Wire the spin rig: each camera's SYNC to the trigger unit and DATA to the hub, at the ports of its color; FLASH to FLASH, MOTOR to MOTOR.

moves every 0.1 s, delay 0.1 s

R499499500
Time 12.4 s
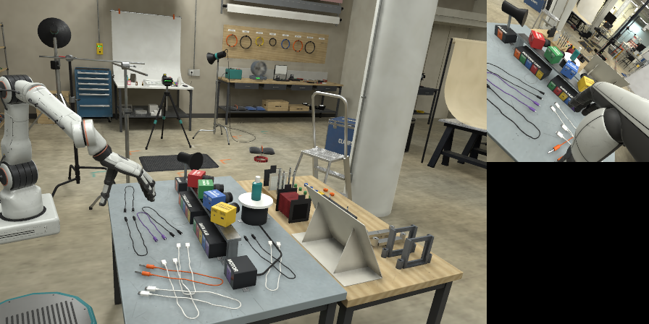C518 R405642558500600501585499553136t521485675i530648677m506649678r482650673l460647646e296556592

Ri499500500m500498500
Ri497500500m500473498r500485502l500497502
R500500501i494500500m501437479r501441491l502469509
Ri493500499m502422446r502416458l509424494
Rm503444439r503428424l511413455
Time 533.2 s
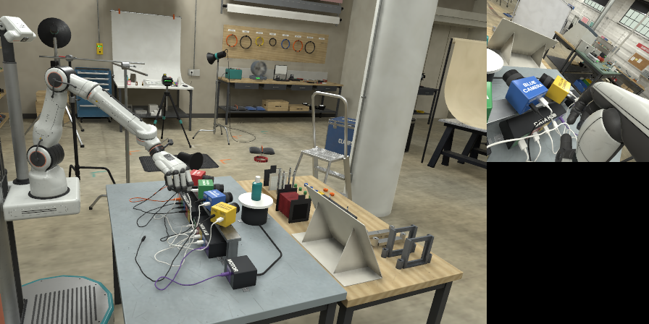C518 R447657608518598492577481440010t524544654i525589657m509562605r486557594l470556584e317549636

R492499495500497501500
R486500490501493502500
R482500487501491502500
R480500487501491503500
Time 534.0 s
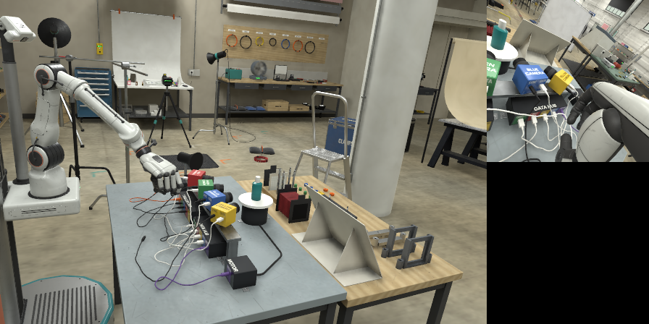C518 R434657601512599498589488457010t524544654i525589657m509562605r486557594l470556584e307547634

R486499491500493502500
R486500491500493502500
R485503491500493503500
R484506490501493503500
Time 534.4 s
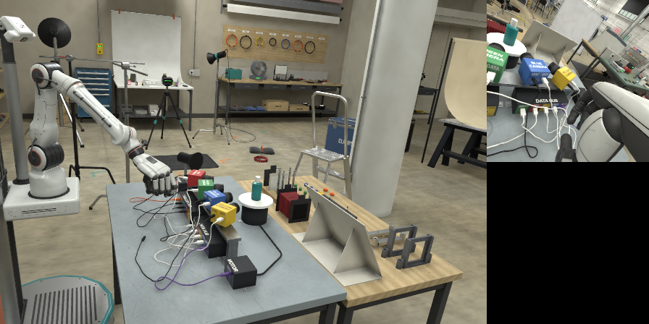C518 R427658597509600499594491467010t524544654i525589657m509562605r486557594l470556584e304547634

R484508490501492503500
R484508490500492503500
R484517490500492503500
R482529489500491503500
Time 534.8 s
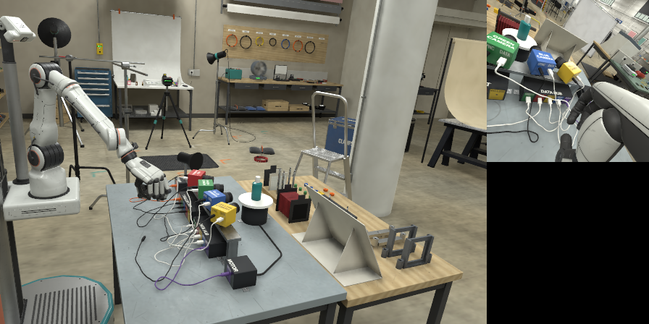C518 R420663593505600501597495478010t524544654i525589657m509562605r486557594l470556584e304547633

R483538489500492503500
R486543491499493502500
R489547493499494502500
R490547494499495501500
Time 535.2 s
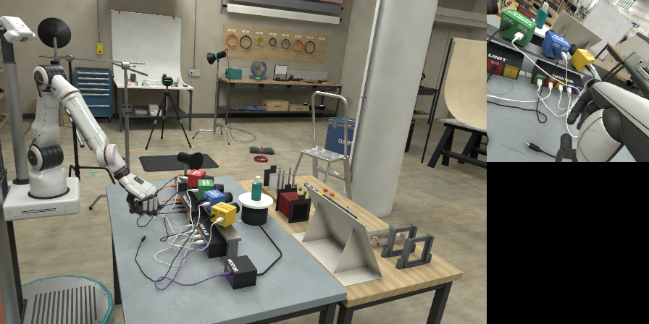C518 R414681589502600501599498489010t524544654i525589657m509562605r486557594l470556584e313549626

R490543494500496501500
R493531496500497501500
R496519497
hold
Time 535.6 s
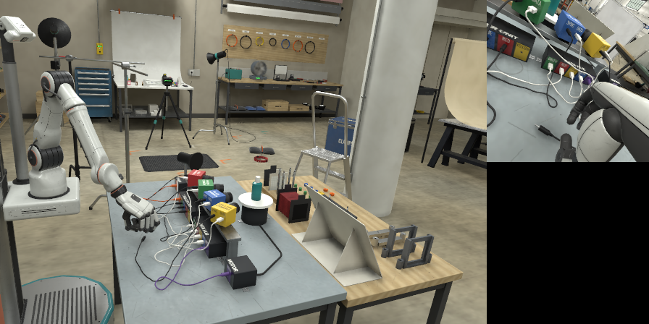C518 R411696587500600501600500494010t524544654i525589657m509562605r486557594l470556584e322553619

hold
R499499501
hold
hold
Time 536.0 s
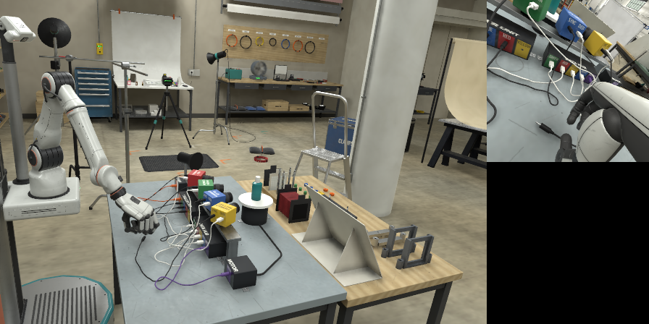C518 R411696587500600501600500494010t524544654i525589657m509562605r486557594l470556584e322553619

hold
hold
R500499500
R501499500
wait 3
R499506507
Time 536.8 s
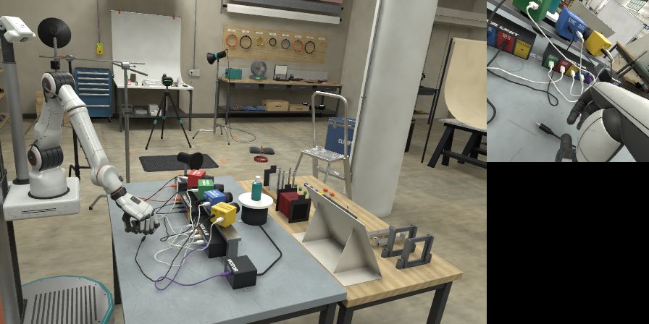C518 R411696587500600501600500494010t524544654i525589657m509562605r486557594l470556584e322553619

R499513513499499500500
R499518516
R499518514
R499516509
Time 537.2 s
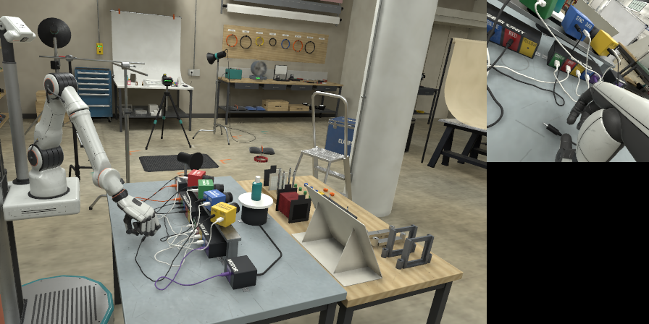C518 R411702592500600500600500495010t524544654i525589657m509562605r486557594l470556584e327555619

R499512504
R499509501
R499508500
R500504500
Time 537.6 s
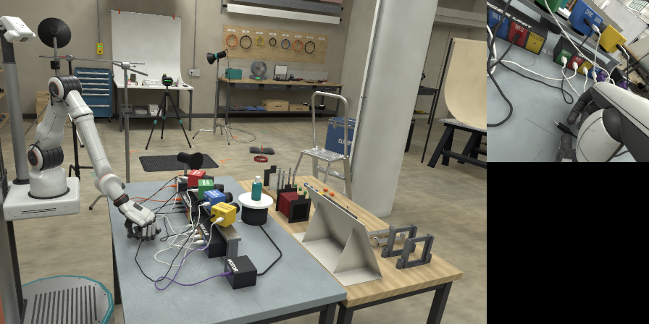C518 R411708593500600500600500495010t524544654i525589657m509562605r486557594l470556584e330557617

hold
hold
Rt500505501i500496501
hold
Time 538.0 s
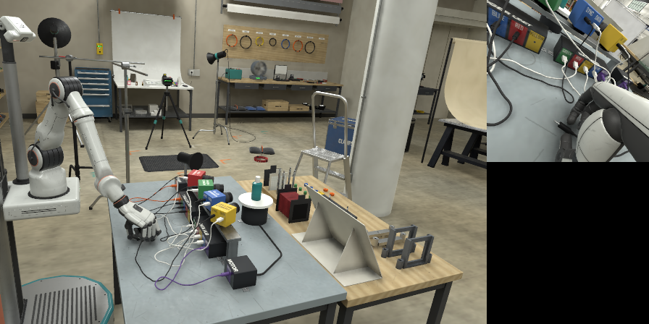C518 R412708593501600500600499494008t524545654i525588656m509562605r486557594l470556584e330557617

Rt500504500i500496500
Rt500503499i500495500
hold
Rt500502500i500496501
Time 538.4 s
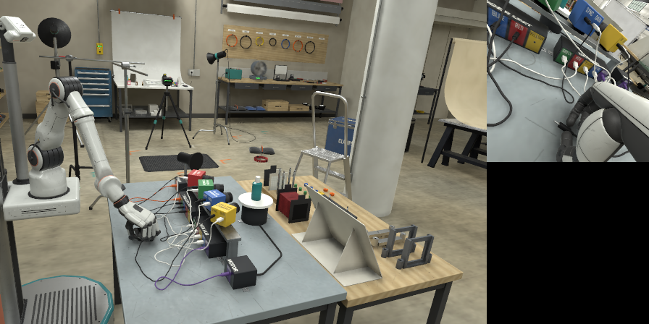C518 R412708593501600500600499494000t524550654i526582656m509562605r486557594l470556584e330557617

Rt500503501i500496501
Ri500496501
Rt500499500i500499500
Rt501501498i501498498m500500498r500500498l500500498
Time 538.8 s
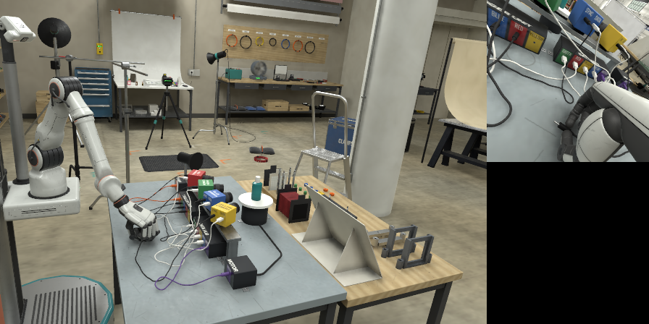C518 R412708593501600500600499494000t524551655i526580657m509562605r486557594l470556584e330557617

Rt501502498m500499495r500500496l501500496
Rt501505498i501497499r500500496
Rt500504499i500497500m500500495r500500496l501501496
Rm500500495r500500496l501501496
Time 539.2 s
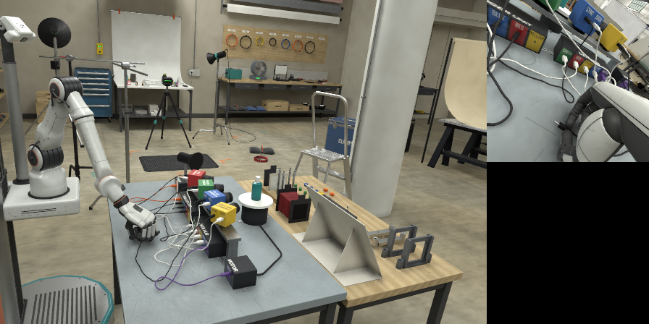C518 R412708593501600500600499494000t525552654i527579656m509561600r486557590l470556580e330557617

Rr500500496
Rm500500496r500501496l500501497
Rm500500496r500501496l500501497
R499496500t501509495i501492496m500501498r499502498l500501499
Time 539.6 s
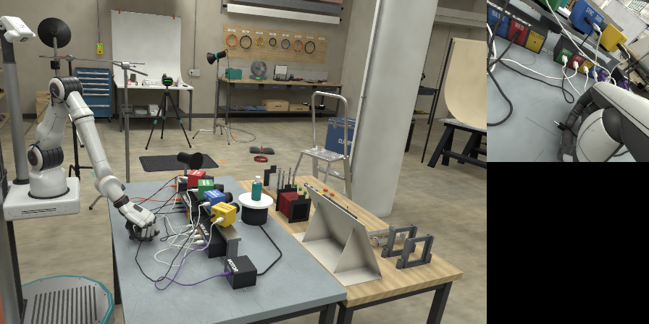C518 R412708593501600500600499494000t524552655i526579656m510561595r486557585l470558576e330557617

R499489500t503518491i503484491r499502499
R499479500t504525486i505478486m500502499r499502498l500501499
R496470500500502500500m500501497l500501498
R492465499500503500500t504524487i505476485r500501497
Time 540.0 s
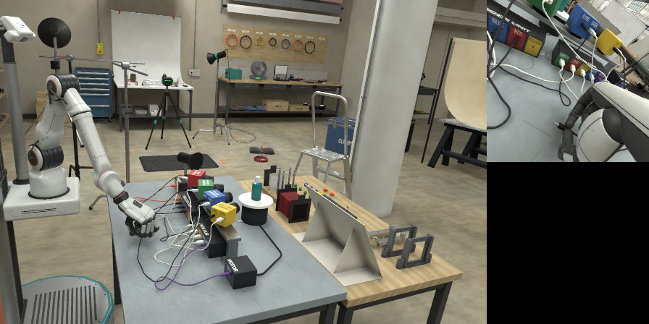C518 R411700593501600500600499493000t524554653i526579656m510563592r486560582l469559574e324553621

R489465499500504501500m500501497r500501497l500500498
R488466499501505501500r500502498
R488467499501506502500
R488467498500506502500
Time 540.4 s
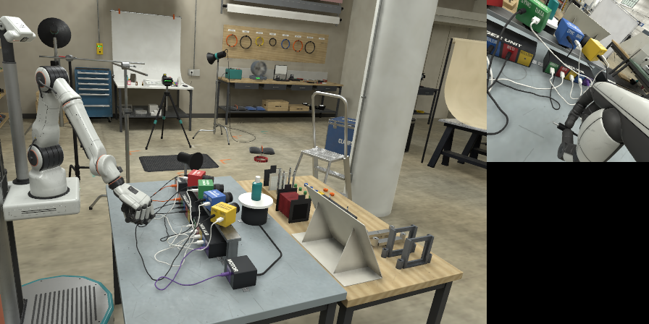C518 R406685593500600501599500486000t524554654i526578657m510564590r486561580l469559573e309548628

R488467498500506502500
R488468499501506502500
R487469499500507502500
R487469499500509503500
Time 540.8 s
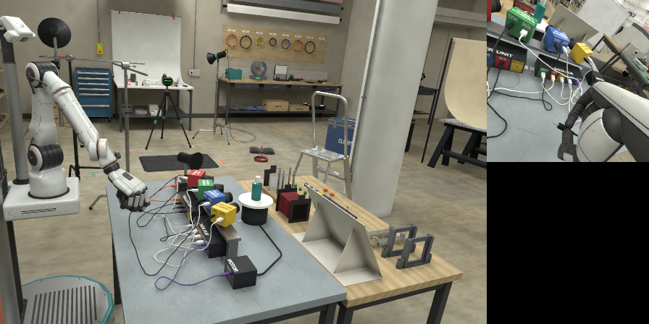C518 R400671593498600501597502477000t524554654i526578657m510564590r486561580l469559572e296546636

R487469501501510503500
R489474502501512503500
R490479504501514503500
R492485505501516504500
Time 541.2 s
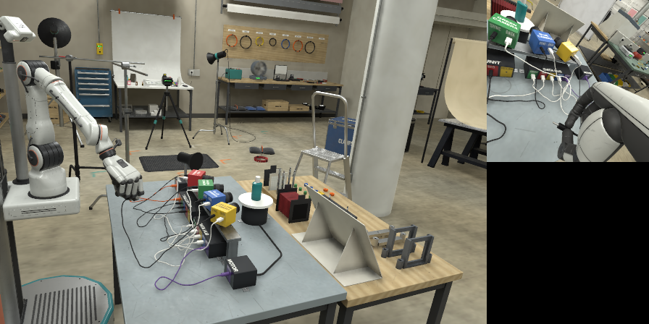C518 R395660594496600503591505459000t524554654i526578657m510564590r486561580l469559572e284546643

R494491507501517504500
R496497509501518504500
R497500510501519504500
R500504511501519504500
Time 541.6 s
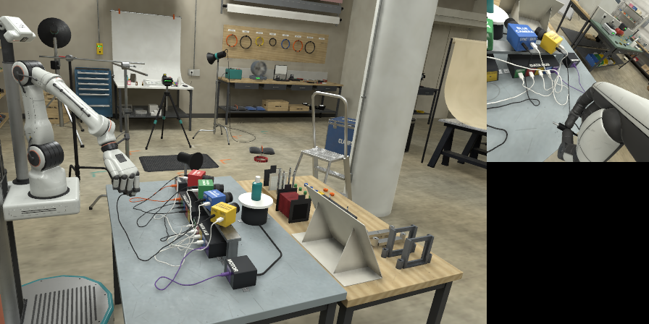C518 R393657598493599507576510436000t524554654i526578657m510564590r486561580l469559572e281547642

R505510513502519503500
R514520517502518503500
R523529521502516503500
R529536522502514502500
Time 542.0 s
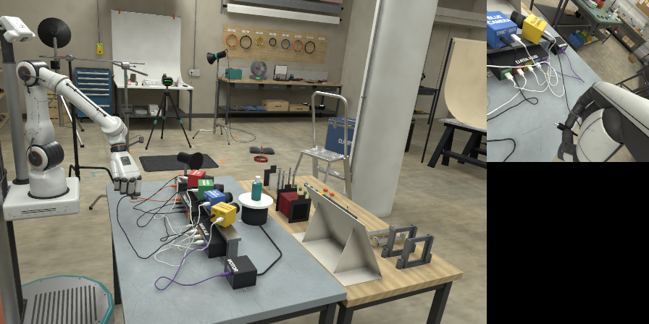C518 R399665605491599513555515418000t524554654i526578657m510564590r486561580l469559572e294546638

R531538521502512501500
R532539521502510500500
R533539521502509500500
R528535522501507499500
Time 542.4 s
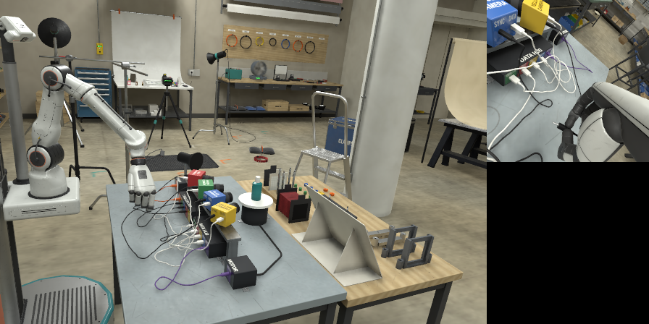C518 R413683614491598516541519411000t524554654i526578657m510564590r486561580l469559572e319550636

R522530524501505499500
R514524525501503499500
R508519524
R504514523
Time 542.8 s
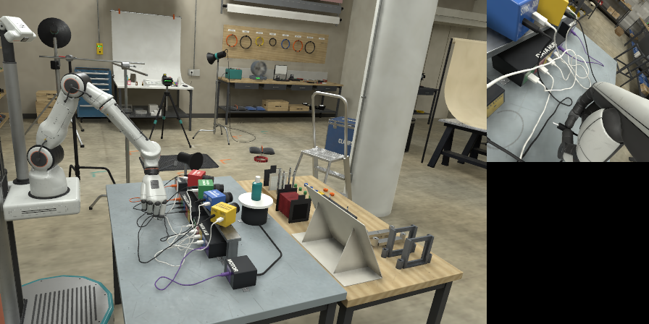C518 R421694624492598517536519409000t524554654i526578657m510564590r486561580l469559572e333556639

R502512521
R501508514
R500503505
hold
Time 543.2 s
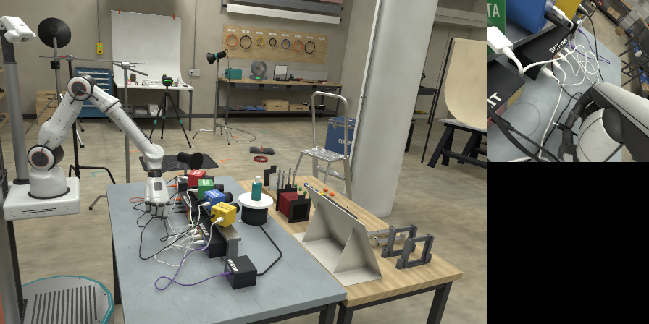C518 R422698630493598517536519409000t524554654i526578657m510564590r486561580l469559572e336557642

hold
R499499500
hold
R505500502501501499500
R514502506501502498500
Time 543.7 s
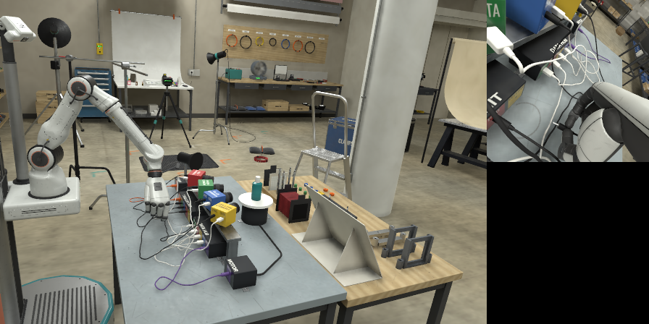C518 R423698631493598518536519409000t524554654i526578657m510564590r486561580l469559572e337558642

R523504511501503498500
R529505514501505497500
R529504513501504497500
R525503511501502498500i505476483r500500499l500501500
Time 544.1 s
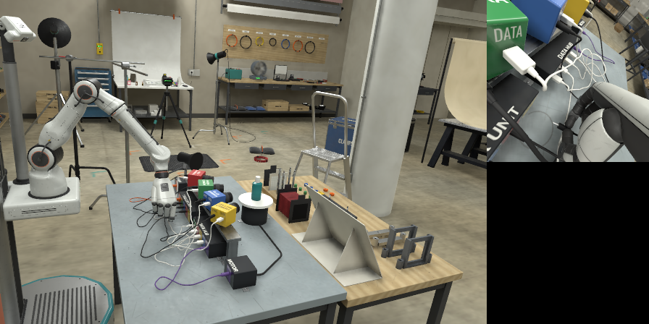C518 R434700635498598519532519407000t524554654i526578657m510564590r486561580l469559572e345563644

R519501509501501498500
R513499506
R510498505500500499500
R508499504
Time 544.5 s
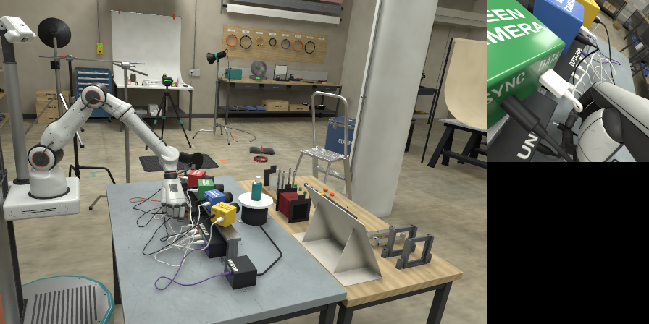C518 R442701638500598520531519407000t524554654i526578657m510564590r486561579l468560572e349566645

R508499504
R507499503
R508498504t504525486i505476484l501500500
R509498506
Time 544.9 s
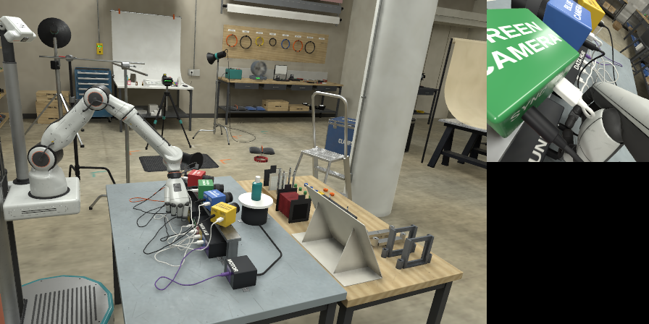C518 R446701640500598520531519407000t524554654i526578657m510564590r486561579l468560572e351568646

R509498506
R511497507
R509498506
hold
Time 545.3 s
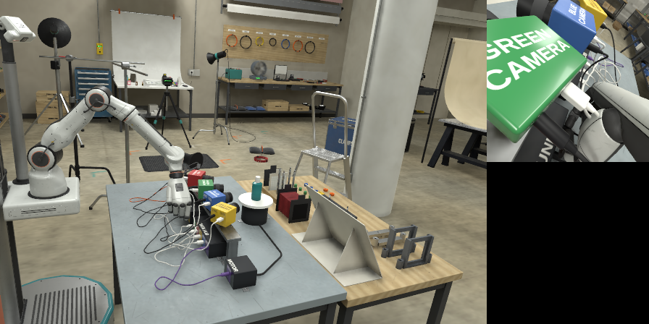C518 R447701641501598520530519407000t522555654i526579657m510564590r486561579l469560572e352569646

hold
R507498505
R502498502
R497498499
